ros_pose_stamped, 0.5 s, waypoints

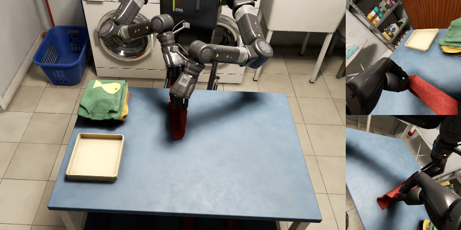R 445 59 166, 1 0 -100, 70 71 1, 0, tips 16 39 126, 21 55 127, 6 53 126, -13 47 121, -28 49 109. L 604 102 165, -3 -8 -100, -96 28 0, 0, tips 21 -38 124, 22 -54 127, 3 -45 124, -13 -47 121, -27 -49 109. Base. Camera 1453 332 1034, -66 -19 -73, -29 96 2
right_pose: {position: {x: 0.4448, y: 0.0590, z: 0.1662}, orientation: {x: 0.379, y: 0.926, z: 0.002, w: 0.003}}
right_gripper: {position: 0.0000}
right_thumb: {thumb_x: 0.0157, thumb_y: 0.0391, thumb_z: 0.1255}
right_index: {index_x: 0.0213, index_y: 0.0552, index_z: 0.1269}
right_middle: {middle_x: 0.0059, middle_y: 0.0526, middle_z: 0.1263}
right_ring: {ring_x: -0.0126, ring_y: 0.0469, ring_z: 0.1215}
right_little: {little_x: -0.0279, little_y: 0.0488, little_z: 0.1092}
left_pose: {position: {x: 0.6041, y: 0.1020, z: 0.1646}, orientation: {x: 0.599, y: -0.799, z: 0.025, w: 0.036}}
left_gripper: {position: 0.0000}
left_thumb: {thumb_x: 0.0214, thumb_y: -0.0380, thumb_z: 0.1244}
left_index: {index_x: 0.0216, index_y: -0.0541, index_z: 0.1268}
left_middle: {middle_x: 0.0034, middle_y: -0.0448, middle_z: 0.1235}
left_ring: {ring_x: -0.0127, ring_y: -0.0466, ring_z: 0.1212}
left_little: {little_x: -0.0272, little_y: -0.0488, little_z: 0.1090}
base: {forward: 0.0000, left: 0.0000, turn_left: 0.000}

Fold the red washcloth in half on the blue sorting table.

right_pose: {position: {x: 0.4347, y: 0.0919, z: 0.1392}, orientation: {x: 0.352, y: 0.936, z: 0.000, w: 0.000}}
right_thumb: {thumb_x: 0.0218, thumb_y: 0.0881, thumb_z: 0.0941}
right_index: {index_x: 0.0184, index_y: 0.0252, index_z: 0.1115}
right_middle: {middle_x: 0.0047, middle_y: 0.0373, middle_z: 0.1182}
right_ring: {ring_x: -0.0126, ring_y: 0.0478, ring_z: 0.1215}
right_little: {little_x: -0.0278, little_y: 0.0491, little_z: 0.1092}
left_pose: {position: {x: 0.5974, y: 0.1352, z: 0.1385}, orientation: {x: 0.578, y: -0.815, z: 0.025, w: 0.035}}
left_thumb: {thumb_x: 0.0216, thumb_y: -0.0817, thumb_z: 0.0969}
left_index: {index_x: 0.0178, index_y: -0.0236, index_z: 0.1106}
left_middle: {middle_x: 0.0053, middle_y: -0.0372, middle_z: 0.1177}
left_ring: {ring_x: -0.0126, ring_y: -0.0473, ring_z: 0.1216}
left_little: {little_x: -0.0275, little_y: -0.0492, little_z: 0.1090}
base: {forward: 0.0000, left: -0.0004, turn_left: 0.000}
